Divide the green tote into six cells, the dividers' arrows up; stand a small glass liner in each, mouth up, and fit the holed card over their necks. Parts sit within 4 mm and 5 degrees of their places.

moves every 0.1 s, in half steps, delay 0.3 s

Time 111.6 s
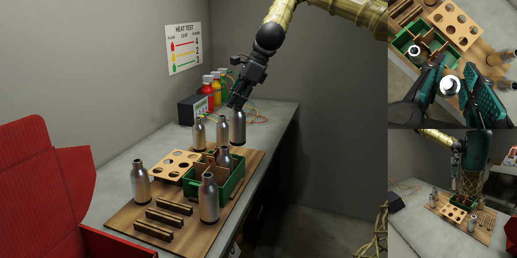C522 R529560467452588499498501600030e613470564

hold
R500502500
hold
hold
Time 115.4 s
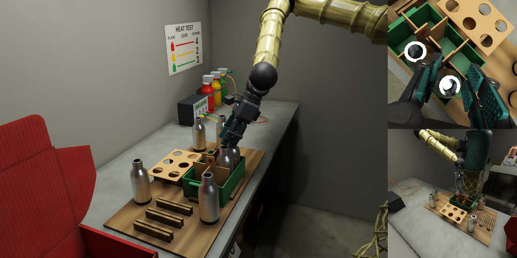C522 R525592461452588497496501600042e596484558

R501462514500502500505
R499472542500504500500
R496480570500508502510
R497484590500516502500
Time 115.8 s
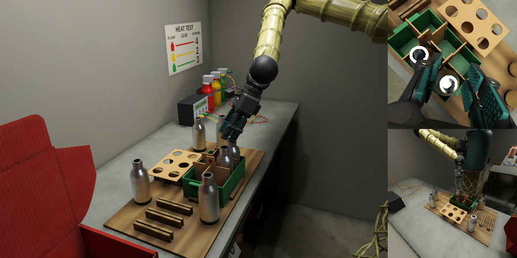C522 R525585461452587497496501600042e600480560

R496488600500520502504
R496492604502522502500e566524551
R496492604502524502500
R496496604502524502500
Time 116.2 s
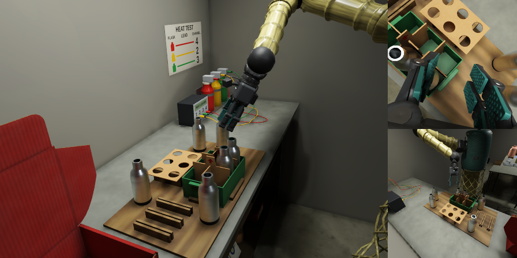C522 R524580478451587501505501600054e614482571

R496498602502522502500
R496498602502520502500
R496502598502518502500
R498510572502512500500
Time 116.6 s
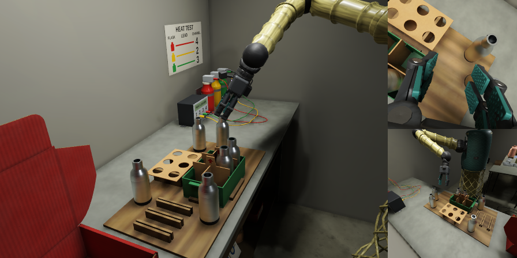C522 R523579501450586510522501598056e628487581

R498514546500506500500
R498510520
hold
R500498498502500500500
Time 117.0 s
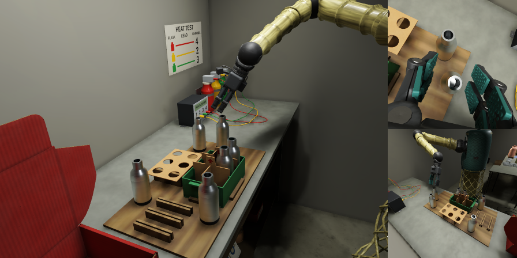C522 R523581520451586516532501595056e638493586

hold
R500502498500500500492
R500518498
R502536498500500500493
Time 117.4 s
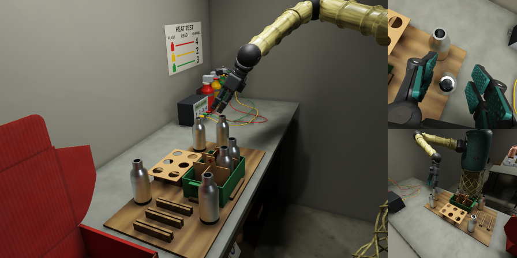C522 R523582522451586516533501594056e638493586

R500544498
R500544498e486518499
R500530498
R502516500
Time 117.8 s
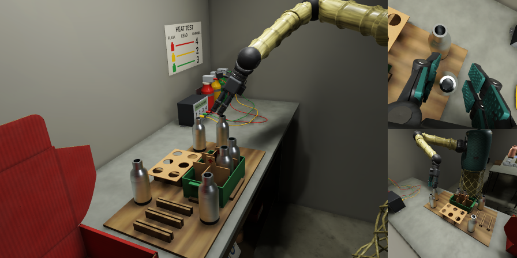C522 R523587522451586516533501594046e636494585

R502504498
R502502498
R500500498
R500500498500500500476
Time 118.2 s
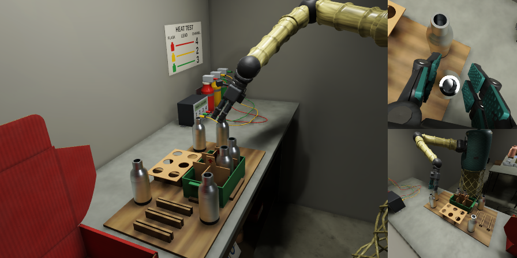C522 R523593522451586516533501594046e634496585

hold
hold
R500498500
hold
hold
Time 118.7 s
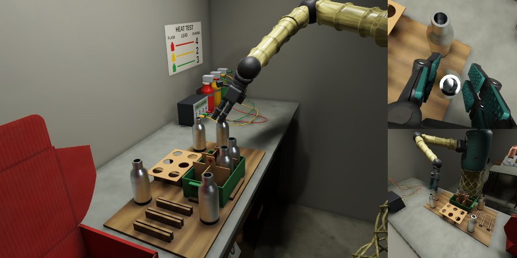C522 R523593522451586516533501594046e634497585

hold
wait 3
R500486496
R499470490
R492456469502498500500
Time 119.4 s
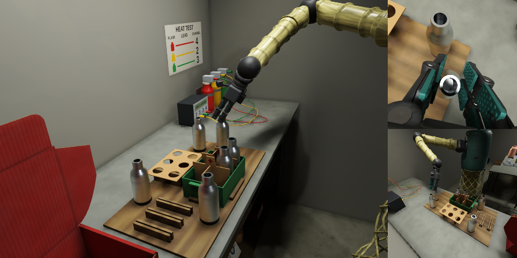C522 R523593522451586516533501594030e634497585

R488446447502494500500
R484444428500488500500
R482442420500484500500
R481442416500482500500
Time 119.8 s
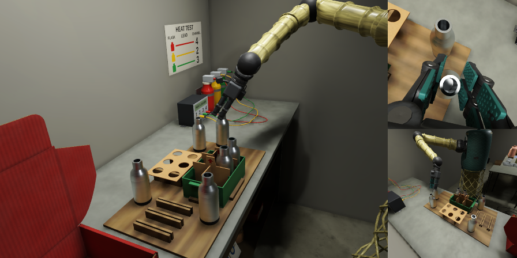C522 R522586518451586516532501595030e632492583

R481444414500482500500
R481446414500482500500
R481444414498482500500
R481446414498482500500
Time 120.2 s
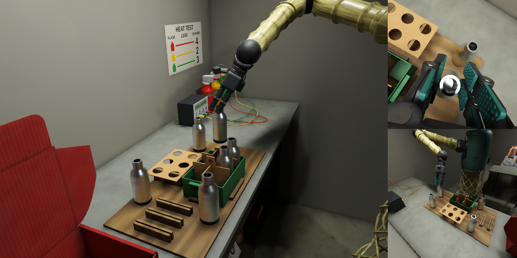C522 R518574500449586510520501598030e622482576

R481450414500482500500e459468459
R482460422500486500500
R485472435
R491490459
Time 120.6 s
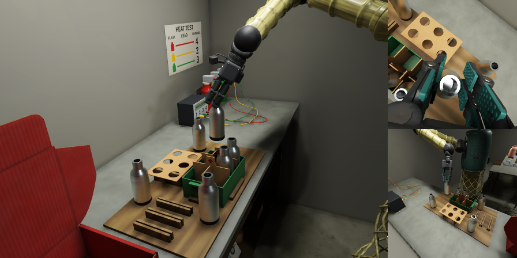C522 R513562481449586502506501600030e613473567

R495506482500498502500
R498508496
hold
hold
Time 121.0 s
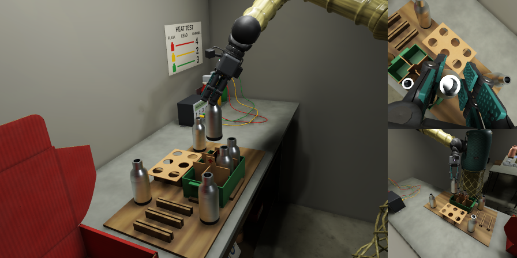C522 R510558469449586500502501600030e607470561

hold
hold
hold
R500510498
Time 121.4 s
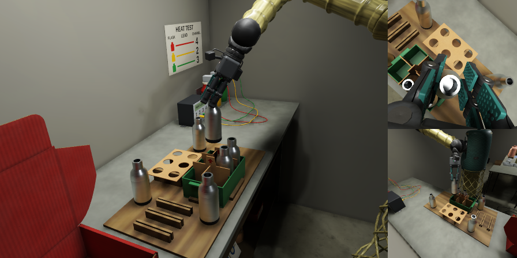C522 R510558469448586500501501600030e607470561

R500522498500500498500
R500532498
R500538498
R500540500
